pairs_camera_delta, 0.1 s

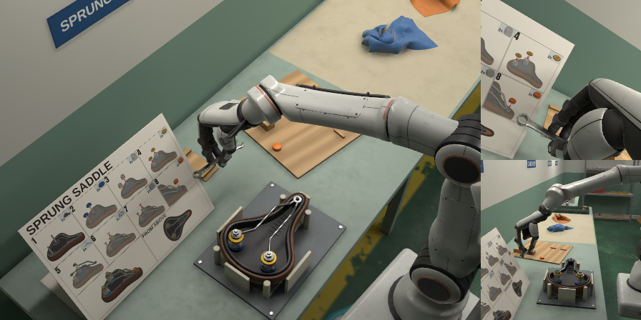R -56 -9 1439, -4 69 72, -69 -54 48, 7, tips 21 50 177, 35 78 179, 9 80 178, -14 61 79, -31 60 72. Base. Camera 1256, -1 -63 -77

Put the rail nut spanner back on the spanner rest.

position x=-2 y=-9 z=+12 rotation rx=+0.1 ry=-6.1 rz=-6.7 grip=-7 thumb thumb_x=+3 thumb_y=+28 thumb_z=-10 index index_x=-4 index_y=-14 index_z=-5 middle middle_x=-1 middle_y=-12 middle_z=-6 ring ring_x=+0 ring_y=+0 ring_z=+0 little little_x=+1 little_y=+0 little_z=+0 | base forward=+0 left=+0 turn_left=+0.0
